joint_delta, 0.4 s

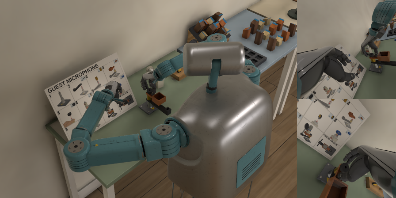R joints 93 33 -96 112 44 -82 91, 525 -108 122, 1 0 -100, 99 -10 1, 42, tips 15 18 124, 24 75 125, 6 75 125. L joints 88 58 -83 119 71 -31 34, 507 98 222, 9 -45 -89, -75 56 -36, 37, tips 15 -20 125, 24 -73 125, 6 -73 125. Torso joints 269. Base. Camera -507 873 1379, 53 -50 -68, -69 -72 0

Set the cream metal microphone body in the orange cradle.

R564507549509585442461506t500495500i500506500m500506500 L500500500500500500500499t500500500i500501500m500500500 B500500500
